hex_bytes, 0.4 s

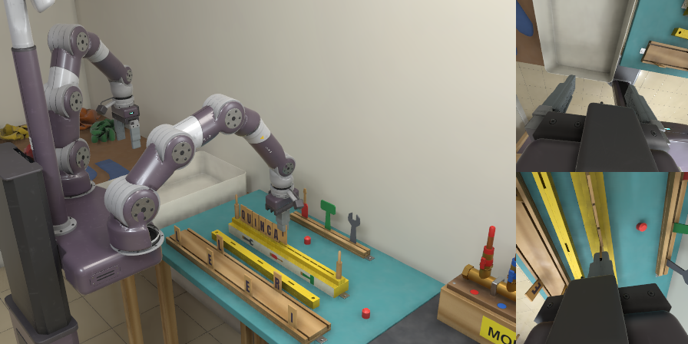R 54 896 1526, 2 99 12, 76 -9 64, 3. L -451 710 1792, 0 100 0, 64 0 -77, 94. Base. Camera 1860, -1 42 91, 100 2 0

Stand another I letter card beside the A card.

7FD8058157F680A7FEFFF800800800800800800000800800800
